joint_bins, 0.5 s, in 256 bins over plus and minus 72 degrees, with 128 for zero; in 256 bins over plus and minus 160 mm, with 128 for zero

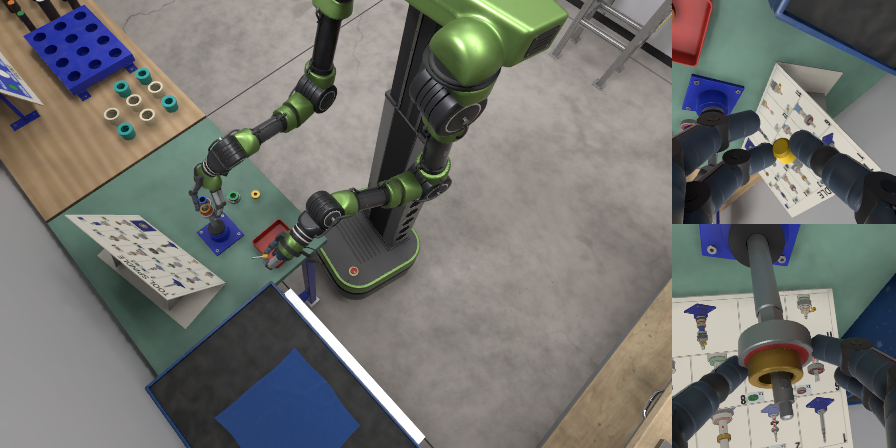R joints -16 6 96 -28 -65 -88, 619 -84 1048, 44 38 -82, -52 85 12, 47, tips 0 -32 147, 12 24 146, -12 40 147. L joints -4 -14 126 -18 -52 -126, 525 182 1131, 51 -27 -82, 75 61 26, 12, tips 0 12 146, 12 -24 147, -12 -11 147. Torso joints 832. Base. Camera 592 595 2257, -23 -33 -92, -86 51 3

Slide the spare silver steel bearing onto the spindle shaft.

128 128 110 123 144 138 63 128 128 128 128 128 128 128 128 128 128 128 128 128 128 128 0 128 128 128 128 128 128 128 128 128 128 128 128 128
